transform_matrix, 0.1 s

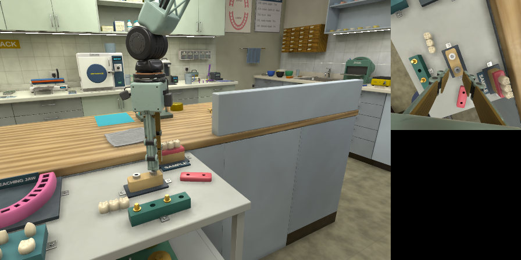R 639 472 99, 1 1 -100, 88 -48 0, 46. Camera -17 657 408, 85 -43 -31, -45 -89 -1
matrix: 0.482 0.876 0.006 0.639 0.876 -0.483 0.007 0.472 0.009 0.002 -1.000 0.099; gripper: 0.046

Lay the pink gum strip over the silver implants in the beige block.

matrix: 0.495 0.869 -0.003 0.631 0.869 -0.495 -0.001 0.422 -0.002 -0.002 -1.000 0.097
